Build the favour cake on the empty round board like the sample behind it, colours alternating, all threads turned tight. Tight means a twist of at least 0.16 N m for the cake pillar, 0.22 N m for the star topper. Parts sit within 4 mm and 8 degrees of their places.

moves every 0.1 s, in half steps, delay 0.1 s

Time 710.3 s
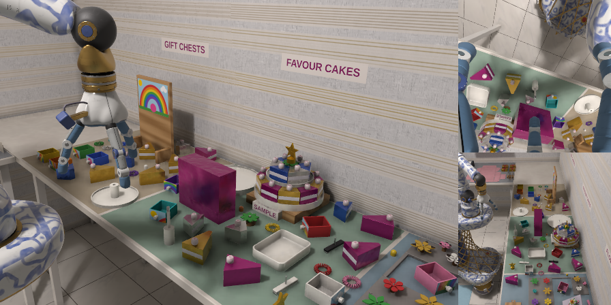C521 R442577429500600501441499580142t500418647i571541647m429541647e362496430

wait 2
R500502500e503490500
Re506478503
Re510468504
Re510464504
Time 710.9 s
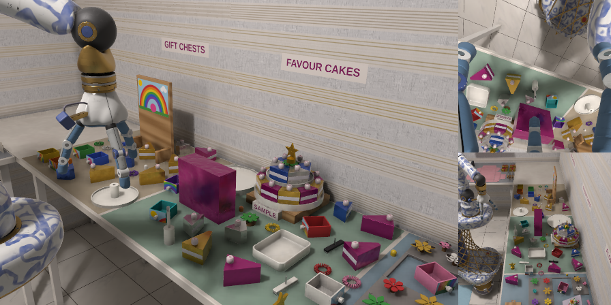C521 R442577429500600501441499580142t500418647i571541647m429541647e363494430

Re510464504
R500498500e510466504
Re509472503
R500498500
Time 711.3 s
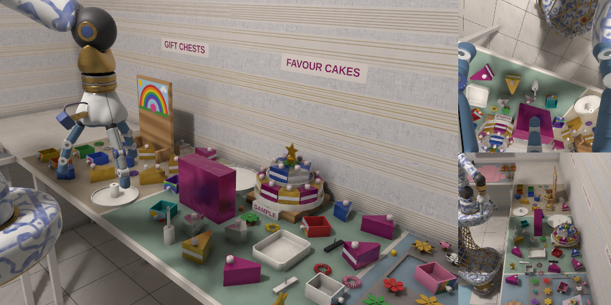C521 R442577429500600501441499580142t500418647i571541647m429541647e365487431

hold
hold
hold
hold
R504508510t500503500i498499500m502499500
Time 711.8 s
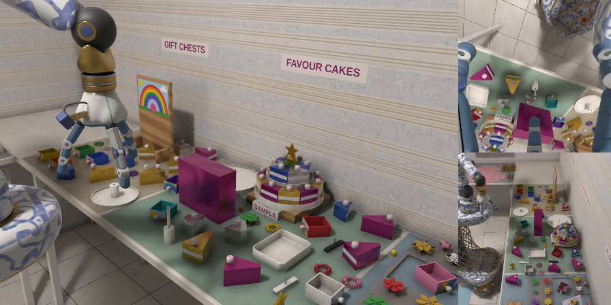C521 R442577429500600501441499581142t500418647i571541647m429541647e366485431

R509518522t500508500i493496500m507496500
R512524528t500512500i490494500m510494500
R512524528t500510500i491495500m509495500
R512524528t500508500i491495500m509495500
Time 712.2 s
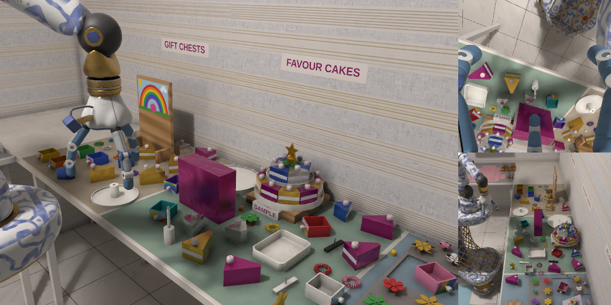C521 R444581433500600500441500581127t500428647i562536647m438536647e370485433

R512524528t500506500i491495500m509495500
R511524529t500505500i491495500m509495500
R511524529500498500500t500506500i491495500m509495500
R512524528t500507500i491495500m509495500
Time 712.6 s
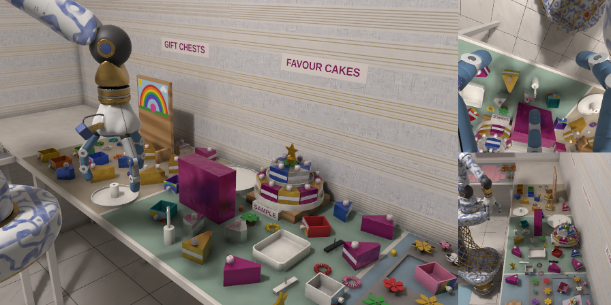C521 R446586439500600500441500581106t500437647i552530647m448530647e375485436

R512522528t500507500i491495500m509494500
R512522528501500499500t500508500i490494500m510494500
R512524528t500508500i490494500m510494500
R512524528t500508500i490494500m510494500
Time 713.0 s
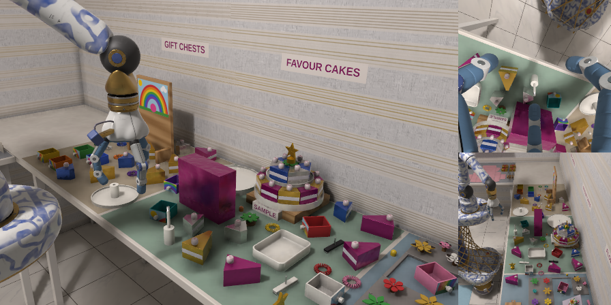C521 R449591445500600500440500580082t500446647i540523647m460523647e380486439

R512524528t500508500i489494500m511494500
R510522527t500510500i489494500m511494500
R510524527t500512499i495497499m505497499
R512524528t500512499i496497499m504498499
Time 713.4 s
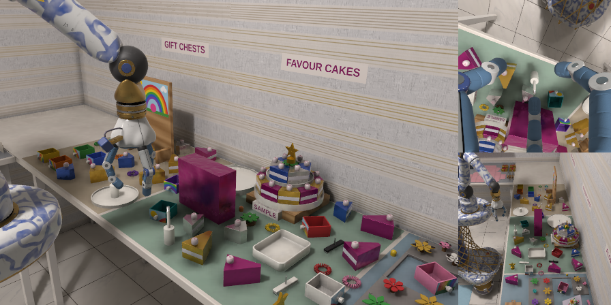C521 R451596450500600500440500580059t500455647i529517647m471517647e384487442

R512524528t500506500
R512522528t500505499i489494497m511494497
R512522528t500501500i499500500m501499500
R512524528500498500500t500504500i501501501
